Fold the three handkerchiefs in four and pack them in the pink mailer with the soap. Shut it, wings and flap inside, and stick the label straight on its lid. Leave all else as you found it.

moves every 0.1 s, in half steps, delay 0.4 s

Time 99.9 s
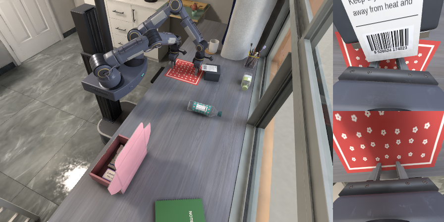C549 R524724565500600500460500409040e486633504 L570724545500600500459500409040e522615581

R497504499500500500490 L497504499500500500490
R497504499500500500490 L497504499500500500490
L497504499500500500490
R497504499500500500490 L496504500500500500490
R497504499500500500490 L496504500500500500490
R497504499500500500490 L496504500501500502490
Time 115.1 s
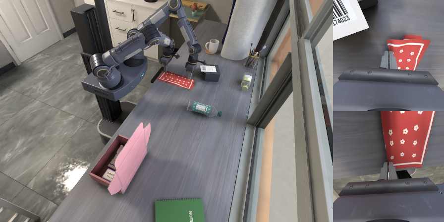C549 R509722547495599490460489409010e484621492 L554722526496599490459489409004e520612578

hold
R499500503502500499500 L499498503502500499500
R505502513509502495500 L505500513510500497500
R509500525514502492500 L508500523515500494500
R510490526512500493500 L509494525512500493500
R507474521509500495500e499496491 L507478521509500495500
R498448501505500497500 L500452504
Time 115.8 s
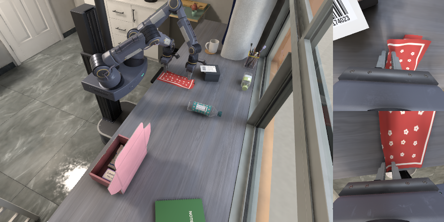C549 R509722547496599491460490409016e484621492 L554722527496599491459490409015e520612578

R488430475502498499500 L492432486502504499500
R477432448500490500500 L488428470502512499500
R475442429500480500500 L491436468500522500500
R477460416500462500500 L501456481500540500500
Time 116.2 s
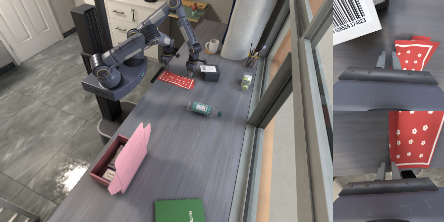C549 R511720552500600499459499409016e484621491 L557721532499600499459499409015e519610576

R480476417500448500500e485484414 L506474499500552500500
R485486418498442501500 L507486512500556500500
R491488420498440501500 L504488519500560500500
R500490428500440500500 L493490525499560498500
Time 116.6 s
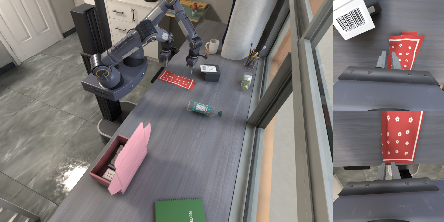C549 R508707543501600500465500406016e479611480 L555707527500600500452500412015e514604576

R513494442501442497500 L481492532496558498500
R525496451500442496500 L472496535496558498500e482494545
R531498461501442495500 L466500533495558499500
R538502469502440496500e511530459 L459502528495558499500
